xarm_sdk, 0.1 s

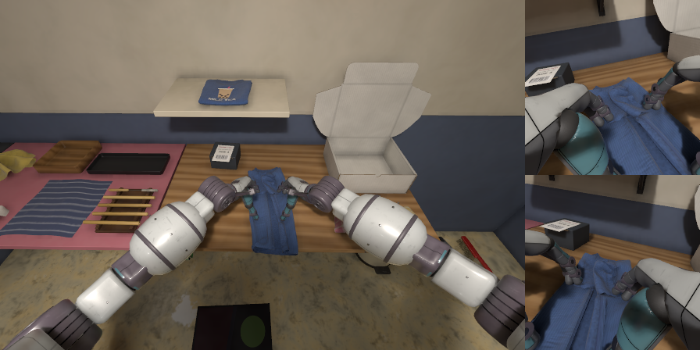R 757 -79 805, 5 41 -91, 100 -1 5, 110, tips 21 -8 153, 30 123 155, 6 123 155. L 759 29 805, 6 -40 -91, -100 -2 -5, 104, tips 22 5 153, 30 -119 155, 7 -120 154. Base. Head 0 43. Camera 162 0 1505, 73 0 -68, 0 -100 0
right.set_servo_cartesian([757.1, -79.1, 805.0, 176.7, -24.1, 90.8])
right.set_gripper_position(788)
right.move_thumb(21.0, -7.6, 152.8)
right.move_index(30.1, 122.8, 155.1)
right.move_middle(5.5, 123.4, 154.7)
left.set_servo_cartesian([758.7, 29.0, 804.9, -176.8, -23.6, -89.9])
left.set_gripper_position(745)
left.move_thumb(22.3, 5.0, 153.5)
left.move_index(30.2, -119.2, 154.5)
left.move_middle(6.7, -120.2, 154.5)
base.move(0.0, 0.0, 0.0)
head.move(0.0, 43.1)

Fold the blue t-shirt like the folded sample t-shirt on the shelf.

right.set_servo_cartesian([755.5, -82.2, 800.0, 177.4, -23.9, 90.3])
right.set_gripper_position(771)
right.move_thumb(16.5, -6.0, 153.2)
right.move_index(30.1, 122.2, 155.1)
right.move_middle(3.4, 122.6, 155.3)
left.set_servo_cartesian([757.1, 30.1, 802.9, -177.2, -23.5, -89.6])
left.set_gripper_position(747)
left.move_thumb(21.5, 5.0, 153.4)
left.move_index(30.1, -119.7, 155.1)
left.move_middle(5.6, -119.5, 154.7)
head.move(-0.2, 43.1)
